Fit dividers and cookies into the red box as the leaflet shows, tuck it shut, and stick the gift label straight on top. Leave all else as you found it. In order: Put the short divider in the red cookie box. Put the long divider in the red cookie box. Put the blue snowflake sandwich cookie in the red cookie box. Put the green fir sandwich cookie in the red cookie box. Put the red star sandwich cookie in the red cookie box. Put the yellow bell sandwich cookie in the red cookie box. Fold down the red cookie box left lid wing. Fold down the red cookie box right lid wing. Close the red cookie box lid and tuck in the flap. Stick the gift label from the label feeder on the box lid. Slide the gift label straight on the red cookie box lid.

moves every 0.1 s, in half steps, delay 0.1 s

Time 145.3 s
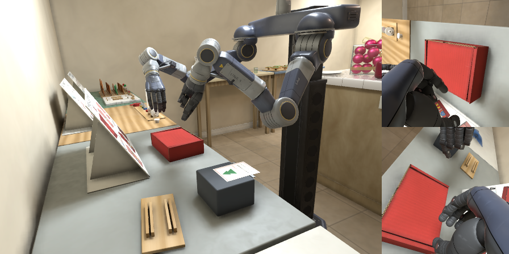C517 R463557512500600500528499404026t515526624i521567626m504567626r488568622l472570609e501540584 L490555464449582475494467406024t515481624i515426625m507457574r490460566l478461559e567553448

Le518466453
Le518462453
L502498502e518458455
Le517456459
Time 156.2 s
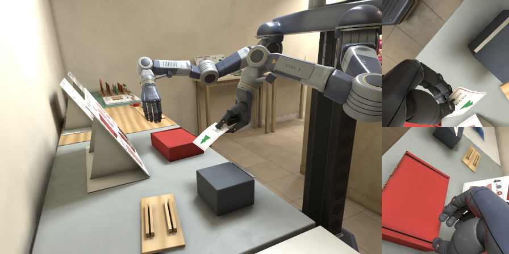C517 R458566508500600500528500404026t515526624i521567626m504567626r488568622l472570609e518527558 L514558442413544480458410487000t515459624i523447624m507449625r490457556l478459551e593532401

L451504587502496498500
L449506589502496498500
L449506589504496499500
L451504587504496499500
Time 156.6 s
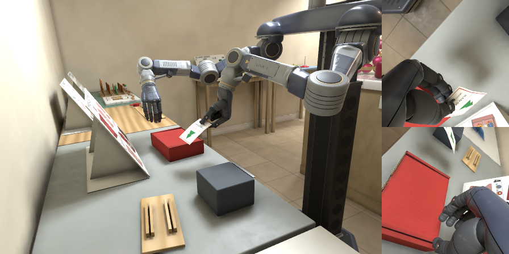C517 R458566508500600500528500404026t515526624i521567626m504567626r488568622l472570609e518527558 L503560461414546477457411484000t515459624i523447624m507449625r490457556l478459551e575529415

L451504587
L449506587504498497500
L451506587504496497500
L454504583504496499500e459478584
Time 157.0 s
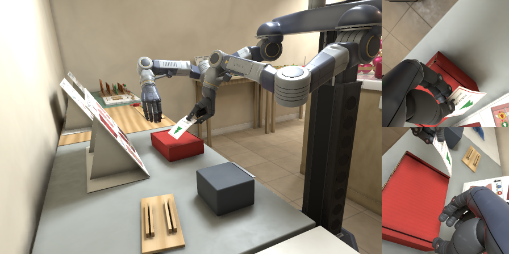C517 R458566509500600500528500404026t515526624i521567626m504567626r488568622l472570609e518527558 L492561478416548476456412481000t515459624i523447624m507449625r490457556l478459551e566527429

L457502574504498499500
L469502555502498500500
L482500533
L494500513
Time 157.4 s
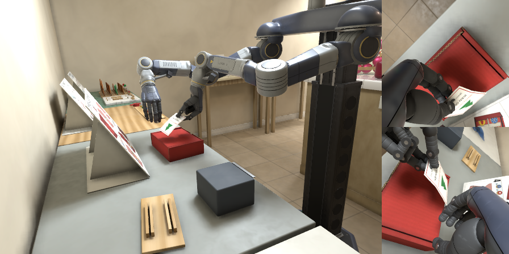C517 R458566509500600500528500404026t515526624i521567626m504567626r488568622l472570609e518528558 L483562494417549474455413478000t515459624i523447624m507449625r490457556l478459551e558523446

hold
hold
hold
hold
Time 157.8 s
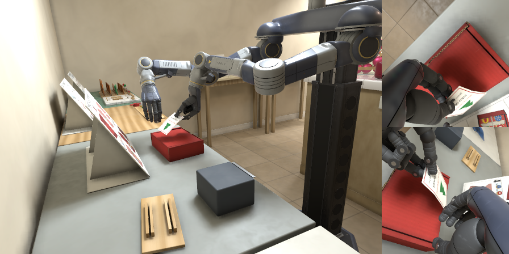C517 R458566508500600500528500404026t515526624i521567626m504567626r488568622l472570609e518528558 L482563496417549474456413478000t515459624i523447624m507449625r490457556l478459551e558523449

hold
hold
L504498497
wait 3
L502500498502502498500
L502502498501502496500
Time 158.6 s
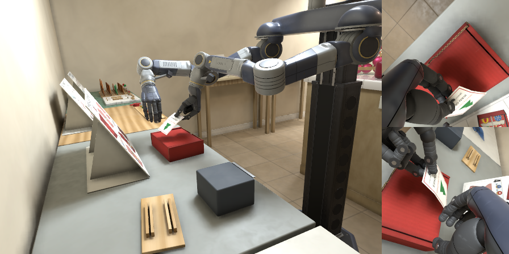C517 R458566509500600500528500404026t515526624i521567626m504567626r488568622l472570609e518528558 L482563496417549475455413478000t515459624i523447624m507449625r490457556l478459551e558523448

L501504496501504492500
L502504498500508488500t500489496i499505498m499504498
L501506496500508488500
L501508496500508488500
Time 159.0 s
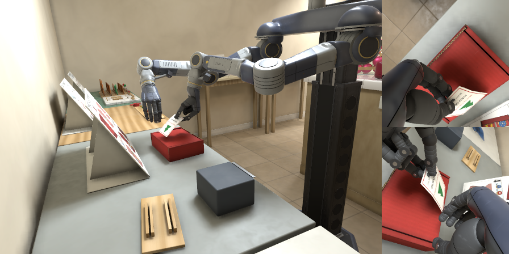C517 R458566509500600500528500404026t515526624i521567626m504567626r488568622l472570609e518528558 L481564496420556478448417479000t515459624i523447624m506448625r490457556l478459551e558523449

R506498497 L502510498500508488500
R507498495 L502512498501506490500
R512502486 L506516499501504492500
R519506475 L510520501
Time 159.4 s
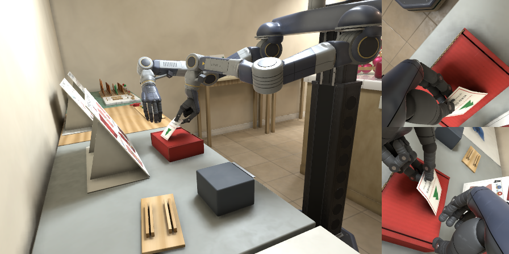C517 R459566508500600500528500404026t515526624i521567626m504567626r488568622l472570609e518528558 L481567496424562482440422482000t515459624i523447624m506448625r490457556l478459551e557522451

R525510462 L513522504
R530514454 L515522504500500500500
R534516449e506518487 L517524504
R534516449 L515524504
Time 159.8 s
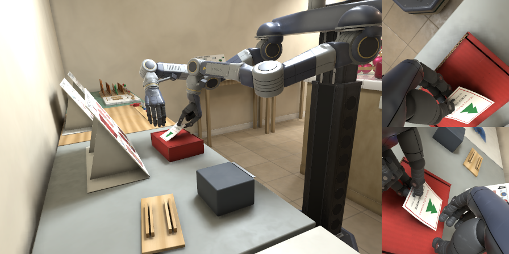C517 R464569499500600500528500404026t515526624i521567626m504567626r488568622l472570609e520533556 L484572497424563483439423482000t515459624i523447624m506448625r490457556l478459551e558525451

R529516458 L511524505
R524520465500500500500 L508522503
R517524478 L508516501
R511528489 L506510499
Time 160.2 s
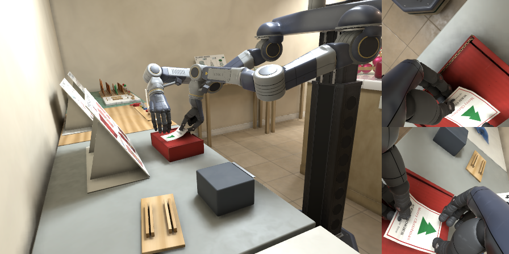C517 R469575490500600500528500404026t515526624i521567626m504567626r488568622l472570609e522538554 L486578498424563483439423482000t515459624i523447624m506448625r490457556l478459551e559528451

R505526495 L504504497
R504520499
R504516499
R502512500
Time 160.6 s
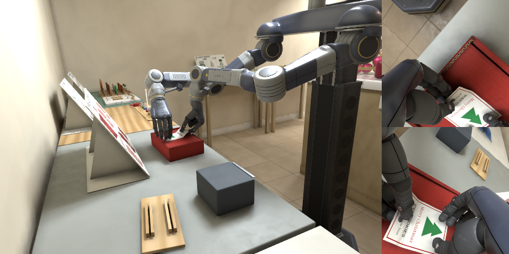C517 R469579490500600500528500404026t515526624i521567625m504567625r488568622l472570609e523540553 L486579498424563483439423482000t515459624i523447624m506448625r490457556l478459551e559529451

R502512500
hold
R502514502
hold
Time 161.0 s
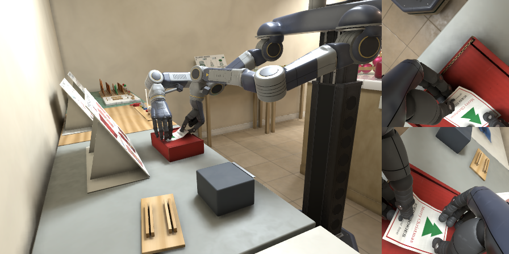C517 R469580490500600499528500404026t515526624i521567625m504566625r488568622l472570609e523539553 L486579498424563483439423482000t515459624i523447624m506448625r490457556l478459551e559529451

Rm499502500
Ri500501500
Lt500492497m500503499
Rm500502501 Lt500497499i500501499m500501499
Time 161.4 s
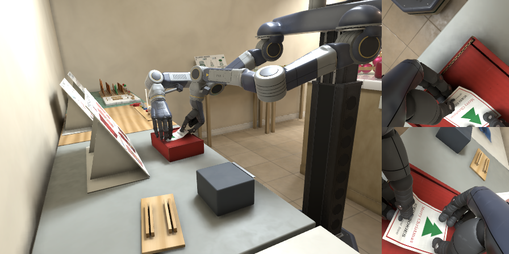C517 R469580490500600499528500404026t515526624i521567625m504567625r488568622l472570609e523539553 L486579498424563483439423482000t515459624i523447624m506448625r490457556l478459551e559529451

Lt500501500i500499500m500499500
Rt500503500i500499500m500501501 Lt500502500i500498500m500498500
Rt500507499i500497500m500499500 Lt500503500i500497500m500496500
Rt500509498i500496499 Lt500504500i500496500m500495500
